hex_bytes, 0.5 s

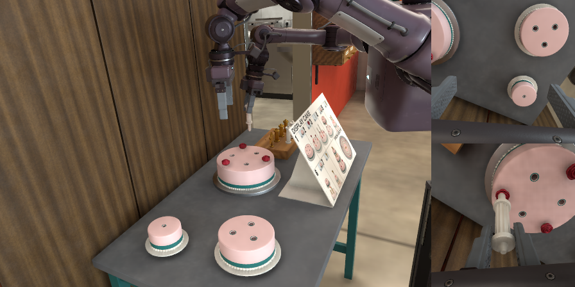R 85 441 1301, -25 97 -8, 28 0 -96, 24. L 2 297 910, 0 100 0, -16 0 -99, 110. Base. Camera 696, -4 40 91, 100 10 0

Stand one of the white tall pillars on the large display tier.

4AB9FFB7A800800800DE3800800800800800800000800800800
